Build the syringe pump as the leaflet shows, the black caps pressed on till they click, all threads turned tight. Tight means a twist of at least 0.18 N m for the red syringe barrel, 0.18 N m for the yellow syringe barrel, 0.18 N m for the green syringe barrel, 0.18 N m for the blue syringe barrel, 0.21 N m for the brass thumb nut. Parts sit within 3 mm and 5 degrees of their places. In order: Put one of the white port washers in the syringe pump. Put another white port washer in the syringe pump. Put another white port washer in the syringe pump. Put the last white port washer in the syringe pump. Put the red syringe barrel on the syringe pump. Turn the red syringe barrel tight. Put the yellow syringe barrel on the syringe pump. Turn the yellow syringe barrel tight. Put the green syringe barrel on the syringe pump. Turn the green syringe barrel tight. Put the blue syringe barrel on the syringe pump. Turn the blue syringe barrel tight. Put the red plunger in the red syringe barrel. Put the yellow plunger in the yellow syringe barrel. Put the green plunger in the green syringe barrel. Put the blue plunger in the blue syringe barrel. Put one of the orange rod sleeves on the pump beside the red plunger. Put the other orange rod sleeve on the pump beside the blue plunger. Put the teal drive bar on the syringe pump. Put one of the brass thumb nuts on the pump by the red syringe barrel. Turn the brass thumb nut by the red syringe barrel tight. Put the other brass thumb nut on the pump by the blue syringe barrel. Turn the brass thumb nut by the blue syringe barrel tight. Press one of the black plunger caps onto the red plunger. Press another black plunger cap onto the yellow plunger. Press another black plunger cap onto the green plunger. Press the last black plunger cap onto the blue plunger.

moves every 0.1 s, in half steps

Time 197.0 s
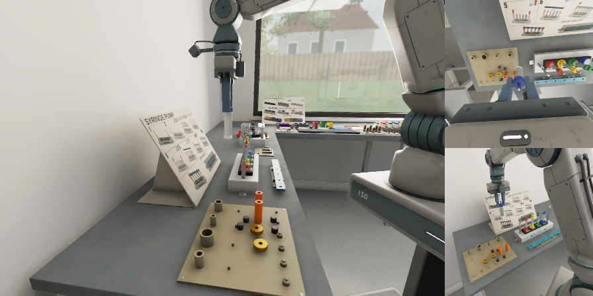C515 R504513400500600500517500599025e588440379

R532500608
R532500608
R532500608
R531498606
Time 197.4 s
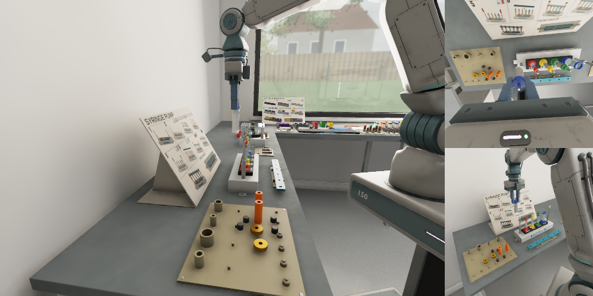C515 R510513420500600500517500599025e589440385

R531498606
R531500606
R532500608
R532500608
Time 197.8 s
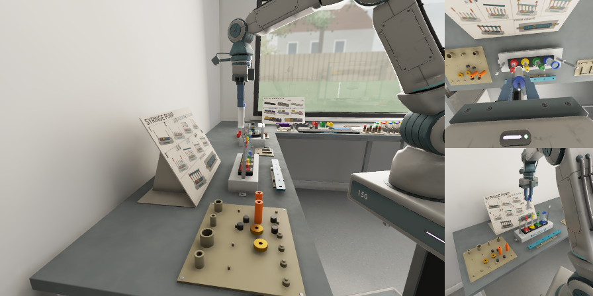C515 R517513445500600500517500599025e587441393

R532500608
R531500606
R531500603
R528508588
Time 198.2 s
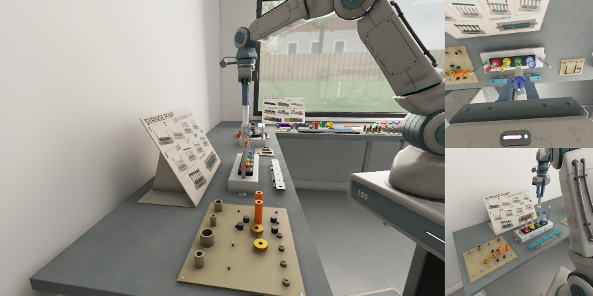C515 R523513466500600500517500599025e584445403

R520518568
R511536538
R505548516
R501544503500500500500
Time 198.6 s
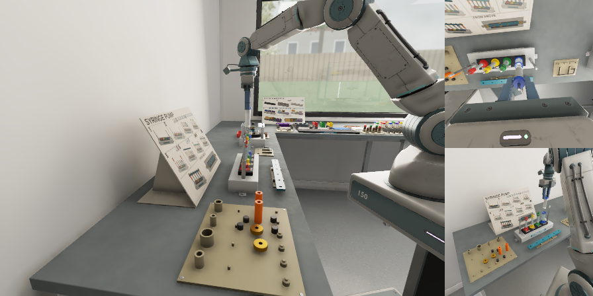C515 R526520476500600500517500599025e582448409

R500528500
R500514500
hold
hold
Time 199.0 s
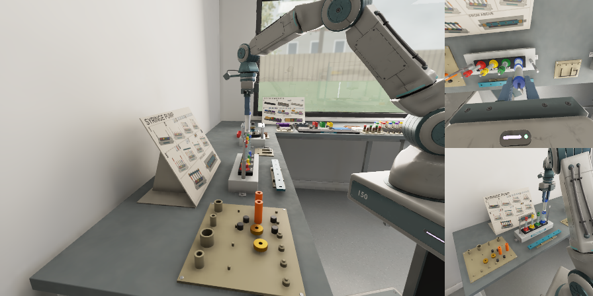C515 R526524476500600500517500599025e581449409

hold
hold
R501508498
R502516496
R502520496
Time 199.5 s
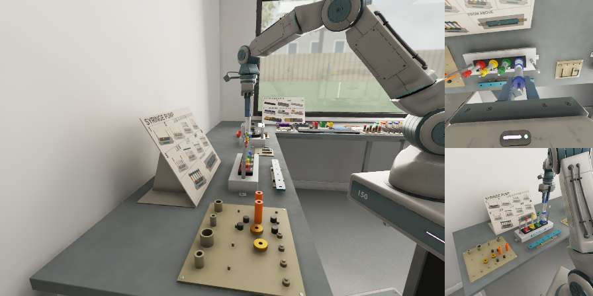C515 R527526476500600500517500599025e581449409

R500518500
R500520500
R500526500
R500542500
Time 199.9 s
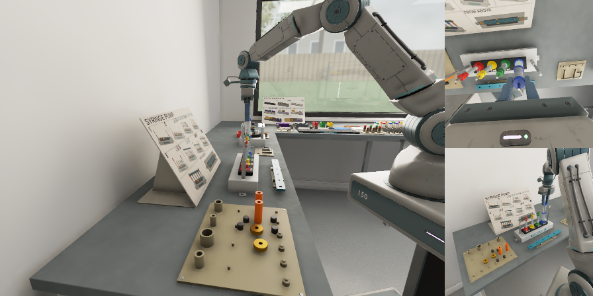C515 R527530476500600500517500599025e580449410

R500558500e483516502
R500560500e480516503
R498550499
R500534500
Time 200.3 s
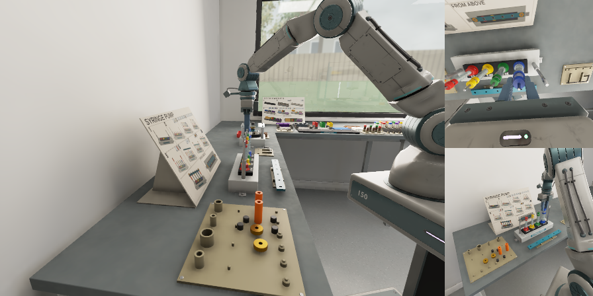C515 R526543476500600500517500599025e577452410

R500524500
R500512500
hold
hold
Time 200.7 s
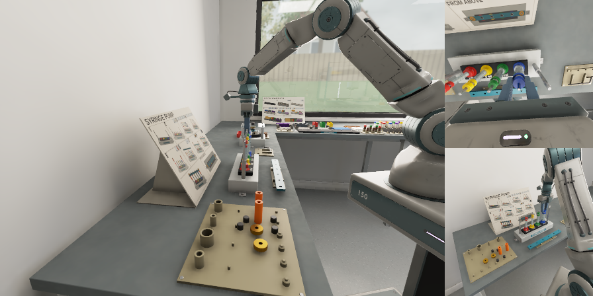C515 R526545476500600500517500599025e576453411

R500500500500500500519
hold
hold
hold
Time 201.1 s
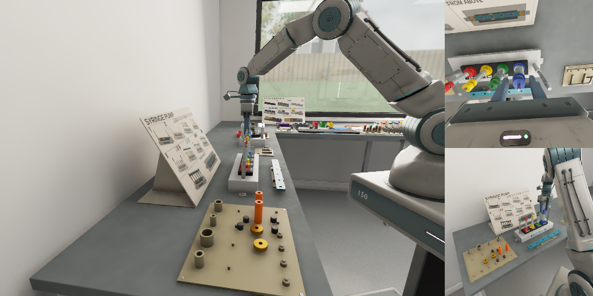C515 R526545476500600500517500599044e576453411

hold
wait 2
R500486500
R500470500
R500444496
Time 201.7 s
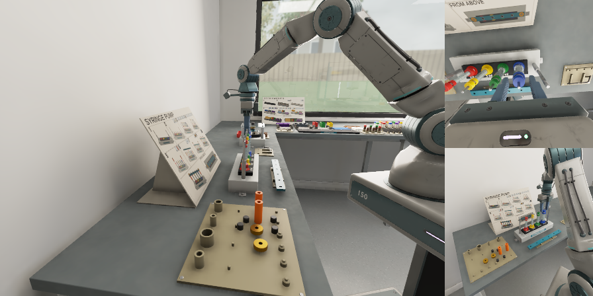C515 R526542476500600500517500599044e577452410

R499430488500502500500
R498434465500506500500
R498454440500510500500
R497478412500516500500
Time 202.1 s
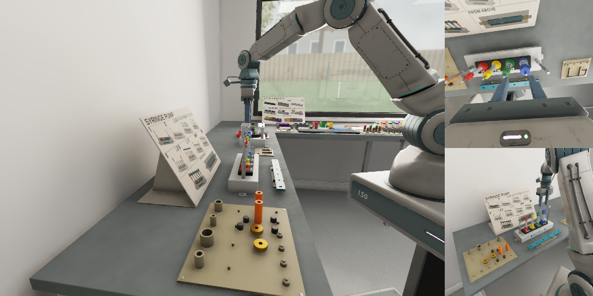C515 R526530469500600500521500598044e582447405

R497492396500518500500
R497500387500520500500
R497500384500520500500
R497500384498520499500
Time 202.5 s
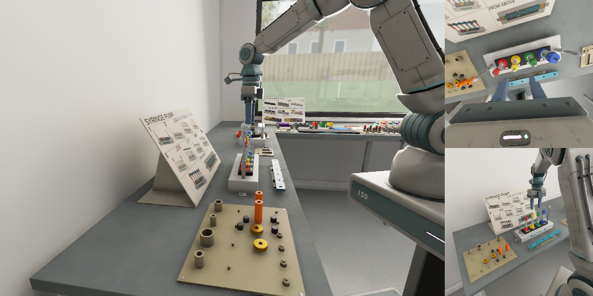C515 R526529447500600501534500594044e589440393

R497500387498520499500
R496508389500520500500
R498518390500520500500
R496534393500518500500
